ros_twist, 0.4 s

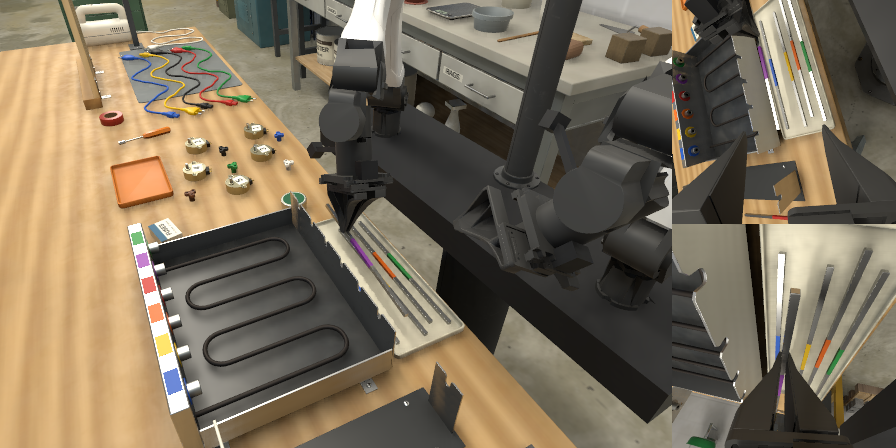R 335 -27 870, 19 41 -89, -98 10 -16, 5. L 265 197 987, 33 -53 -78, -84 22 -50, 75. Camera 660 512 1363, -39 -69 -61, -87 50 -1

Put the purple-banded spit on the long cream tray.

right_twist: {linear: {x: -0.002, y: 0.002, z: -0.059}, angular: {x: -0.03, y: 0.00, z: 0.09}}
right_gripper: {position: 0.000}
left_twist: {linear: {x: 0.000, y: 0.000, z: 0.000}, angular: {x: 0.00, y: 0.00, z: 0.00}}
left_gripper: {position: 0.075}
